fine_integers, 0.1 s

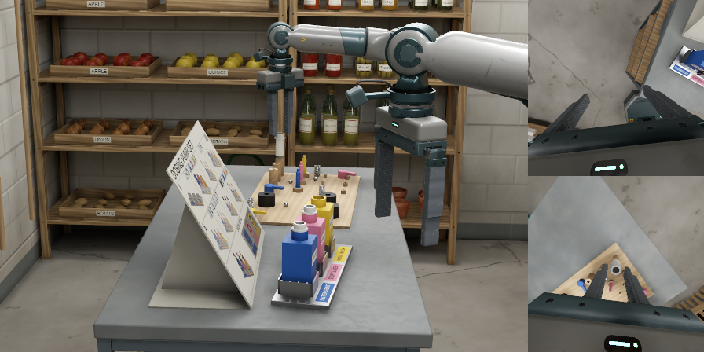R 425 -805 140, 0 0 -100, -97 -25 0, 38. L 674 310 255, 0 0 -100, 0 -100 0, 128. Base. Camera 1323 1401 679, -35 -90 -27, -93 36 0
42472,-80524,13970,24805,-19276,-54,3807,67436,30972,25456,-31405,-9,39,12800,0,0,0

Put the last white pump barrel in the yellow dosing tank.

42541,-80518,13306,24811,-19283,-41,3807,67431,30987,25453,-31415,-9,48,12800,4,16,5
